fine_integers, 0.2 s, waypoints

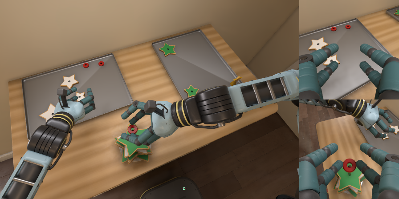R 408 113 236, 26 78 -57, 95 -31 0, 36, tips 19 -26 131, 19 26 131, -19 20 133, -19 -19 133. L 616 233 133, 78 -37 -50, -43 -90 0, 35, tips 19 26 131, 19 -26 131, -19 -29 131, -19 28 131. Base. Camera 270 129 668, 41 -19 -89, -37 -93 4
40780,11332,23618,-19264,-14006,-10180,3616,1857,-2615,13103,1857,2621,13097,-1857,2050,13318,-1857,-1944,13311,61561,23310,13255,24842,-5586,14389,3501,1858,2567,13070,1857,-2554,13086,-1857,-2854,13147,-1857,2809,13144,0,0,0

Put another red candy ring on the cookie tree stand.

40719,11334,22565,-19247,-13994,-10189,3595,1857,-2680,13125,1857,2628,13092,-1857,1638,13208,-1857,-1519,13198,61562,23267,13265,24847,-5595,14388,3510,1858,2578,13073,1857,-2579,13091,-1857,-2882,13165,-1857,2815,13138,-9,-7,0
